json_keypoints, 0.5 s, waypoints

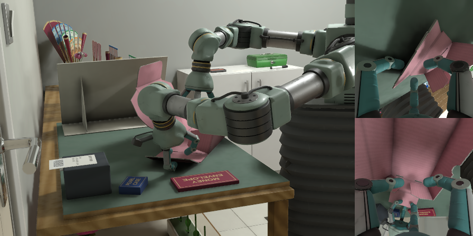R 491 78 113, 11 13 -99, -96 29 -7, 75, tips 0 -30 132, 26 15 133, -66 38 146. L 495 254 39, -1 -56 -83, 86 -43 28, 44, tips 0 30 133, 26 -15 133, -26 -14 133. Base. Camera 90 1405 439, 32 -92 -23, -95 -32 -4
{"right": {"points": [478.6, 62.4, 230.9, 536.8, 64.1, 115.8, 446.0, 91.3, 109.4], "thumb": [0.0, -30.2, 132.4], "index": [26.0, 14.6, 132.9], "middle": [-66.1, 38.3, 146.3]}, "left": {"points": [496.5, 321.4, 138.1, 522.9, 240.3, 47.9, 467.9, 267.8, 29.8], "thumb": [0.0, 30.1, 132.6], "index": [25.7, -15.1, 132.6], "middle": [-26.5, -14.5, 132.7]}, "base": [0.0, 0.0, 0.000]}

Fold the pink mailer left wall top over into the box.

{"right": {"points": [478.3, 61.9, 218.6, 538.1, 72.0, 104.5, 443.0, 83.2, 96.1], "thumb": [0.0, -30.7, 132.9], "index": [25.7, 14.8, 132.1], "middle": [-65.9, 38.2, 146.4]}, "left": {"points": [497.3, 322.0, 137.5, 523.7, 240.7, 47.4, 468.5, 268.3, 29.3], "thumb": [0.0, 29.7, 132.9], "index": [25.4, -14.8, 132.7], "middle": [-26.6, -14.7, 132.9]}}
